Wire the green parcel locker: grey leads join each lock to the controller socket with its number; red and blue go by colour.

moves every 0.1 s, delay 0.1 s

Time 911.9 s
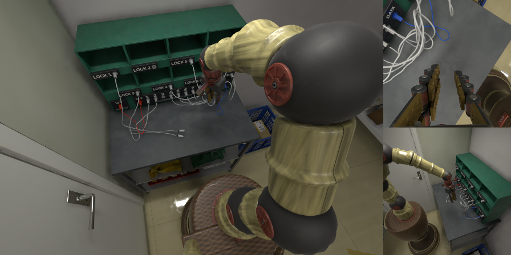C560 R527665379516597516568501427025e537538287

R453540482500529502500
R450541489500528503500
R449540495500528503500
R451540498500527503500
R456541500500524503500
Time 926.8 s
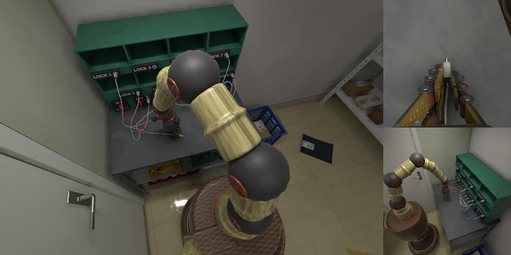C560 R484718363518598499491501400012e506565314

R495458502500483499500
R490447505500473499500
R487441507500466499500
R485439511499462499500
R485441515499461499500
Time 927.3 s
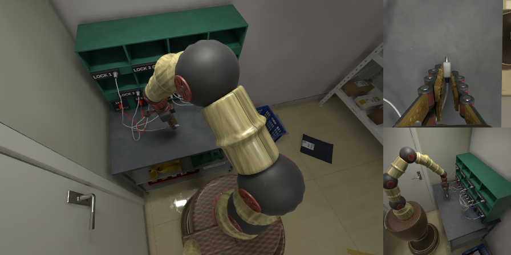C560 R479693366518598508533502406012e511553303

R484443521500461499500
R484445524500461499500
R483445526500461499500
R483446528501461500500
R484450533501461500500
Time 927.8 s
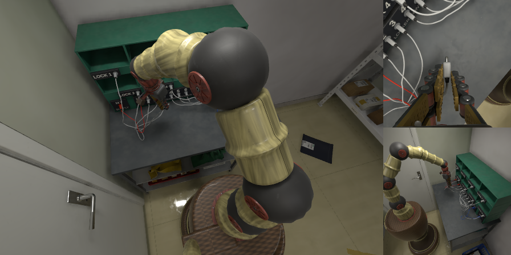C560 R470665378511598518586500449012e517543295

R486456538501461500500
R488464545501461500500
R489471549501463500500
R492480544501471500500
R494487536501481501500
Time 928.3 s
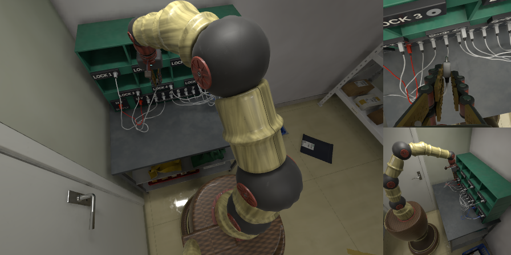C560 R463646400497598522599500513012e518543300

R495493526502490501500
R497495519
R499498509
hold
R501498499500500500500
